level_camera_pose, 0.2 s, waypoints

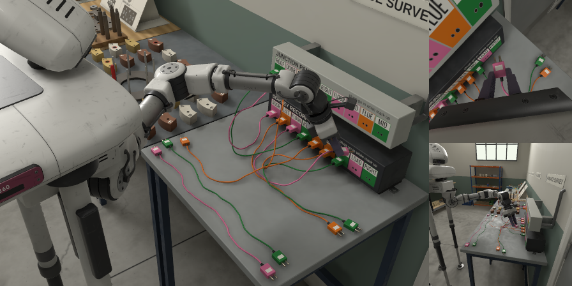R 336 785 1014, 50 87 1, 2 0 -100, 24. Base. Camera 941, 0 60 80, 100 0 0
R584696504550587501502500400024 B500500500

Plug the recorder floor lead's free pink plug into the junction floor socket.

R579691509549587510519500402000
